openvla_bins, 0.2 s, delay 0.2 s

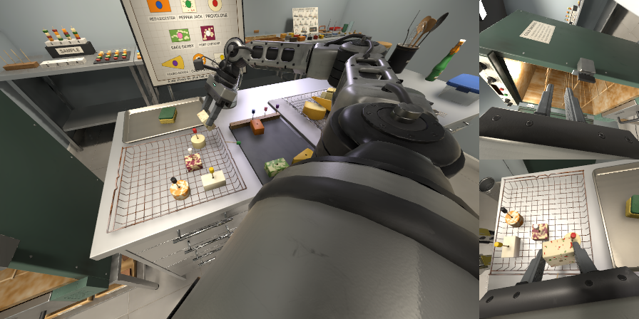R -112 -142 537, -51 74 43, -49 -67 56, 50. L -416 232 197, -80 -44 40, 0 67 74, 22. Base. Head -54 48. Camera 442, 0 -67 -74

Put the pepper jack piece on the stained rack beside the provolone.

113 132 127 158 117 93 110 128 128 128 128 128 128 51 128 128 128 128 128
